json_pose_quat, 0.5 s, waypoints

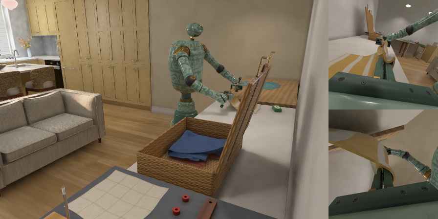R 458 -121 913, 0 100 -2, -100 0 1, 6. L 458 83 915, 1 -100 0, -100 -1 0, 4. Base. Camera 940 -2135 1405, -47 83 -30, 87 49 -1
{"right": {"position": [0.458, -0.121, 0.913], "rotation": [0.493, -0.501, 0.507, 0.500], "gripper": 0.006}, "left": {"position": [0.458, 0.083, 0.915], "rotation": [0.498, 0.504, -0.498, 0.499], "gripper": 0.004}, "base": [0.000, 0.000, 0.000]}

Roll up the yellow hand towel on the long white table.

{"right": {"position": [0.458, -0.122, 0.913], "rotation": [0.449, -0.451, 0.549, 0.541], "gripper": 0.007}, "left": {"position": [0.458, 0.084, 0.916], "rotation": [0.542, 0.547, -0.450, 0.452], "gripper": 0.000}}
